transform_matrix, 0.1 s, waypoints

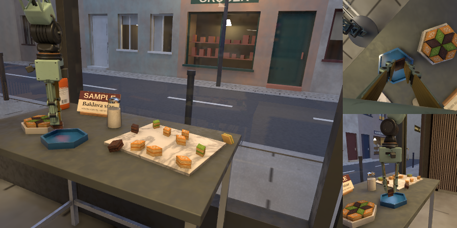R 629 233 101, 0 0 -100, 78 62 0, 33. Base. Camera -41 -590 420, 88 39 -28, 42 -91 5
matrix: -0.620 0.785 0.002 0.629 0.785 0.620 -0.003 0.233 -0.004 0.000 -1.000 0.101; gripper: 0.033
base: 0.000 0.000 0.000

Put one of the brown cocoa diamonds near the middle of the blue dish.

matrix: -0.633 0.774 0.002 0.629 0.774 0.633 0.002 0.233 0.000 0.003 -1.000 0.094
base: -0.001 0.000 0.000
